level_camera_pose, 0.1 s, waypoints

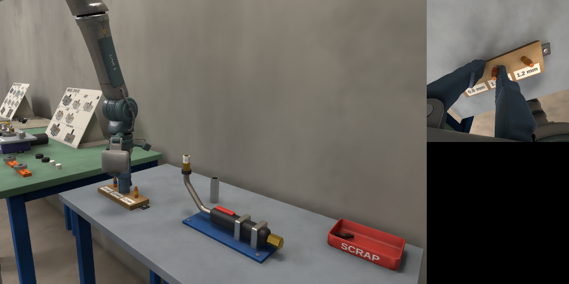R -270 338 792, 0 100 -1, 18 -1 -98, 26. Camera 369, 1 22 97, 100 -2 0
R432585448500600499518499402026

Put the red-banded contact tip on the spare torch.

R433585448501600499517499401000
